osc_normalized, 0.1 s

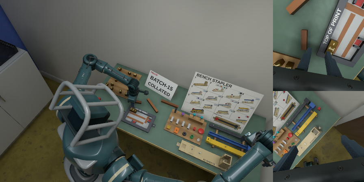R 530 -517 384, 29 -5 -96, -20 -98 -1, 110. L 424 167 64, 1 0 -100, -86 -52 -1, 34. Base. Camera -37 -395 1203, 38 45 -81, 76 -65 1

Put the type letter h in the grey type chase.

[0.000, 0.000, 0.000, 0.000, 0.000, 0.000, -1.00, 0.064, 0.174, 0.005, -0.014, 0.001, 0.129, 0.38, 0.000, 0.000, 0.000]
